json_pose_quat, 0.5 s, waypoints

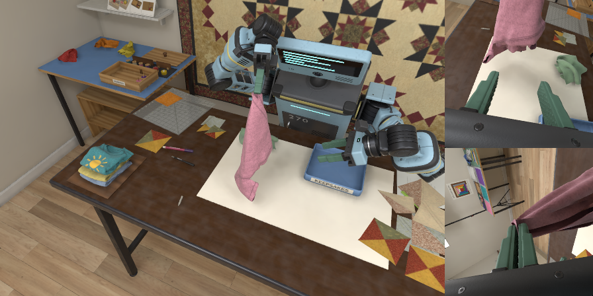R 562 -104 447, 80 22 -57, -55 -15 -82, 3. L 545 123 282, 3 -85 -53, -100 -3 0, 55. Base. Camera 1265 152 900, -65 -35 -68, -46 89 -1
{"right": {"position": [0.562, -0.104, 0.447], "rotation": [0.371, -0.703, 0.537, -0.282], "gripper": 0.003}, "left": {"position": [0.545, 0.123, 0.282], "rotation": [0.338, 0.629, -0.607, 0.348], "gripper": 0.055}, "base": [0.000, 0.000, 0.000]}

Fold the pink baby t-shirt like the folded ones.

{"right": {"position": [0.562, -0.104, 0.448], "rotation": [0.370, -0.703, 0.537, -0.283], "gripper": 0.006}, "left": {"position": [0.545, 0.124, 0.282]}}
